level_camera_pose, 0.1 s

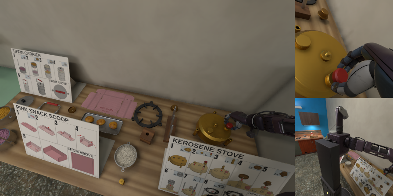R 416 633 325, 0 100 0, -41 0 91, 25, tips 13 20 105, 20 57 106, 6 58 105, -8 34 55, -18 33 50. Base. Camera 756, 0 78 62, 100 0 0
R604658331500600500459500591025t500500500i500500500m500500500r500500500l500500500 B500500500

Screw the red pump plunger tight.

R604658331499600500459500591008t500516495i499491498m500493497r500500496l501501497
